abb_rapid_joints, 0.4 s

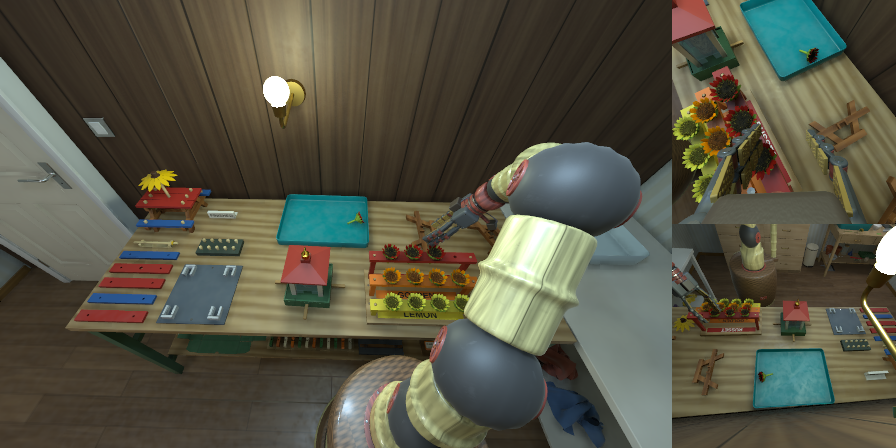R joints 52 9 30 91 31 54 -113, 465 -366 248, 33 25 -91, 66 -75 3, 70. Torso joints 236. Base. Camera 49 158 927, 63 -24 -74, -35 -94 0
MoveAbsJ [51.9,9.2,29.6,91.4,31.2,53.6,-113.0], vmax, fine, tool0;
g_MoveTo 70.1;
Set_torso [236.4];
Set_base [0.0,0.0,0.0];

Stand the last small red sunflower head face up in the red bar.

MoveAbsJ [45.0,8.8,28.3,92.7,24.4,44.4,-86.9], vmax, fine, tool0;
Set_base [-0.1,0.0,0.0];
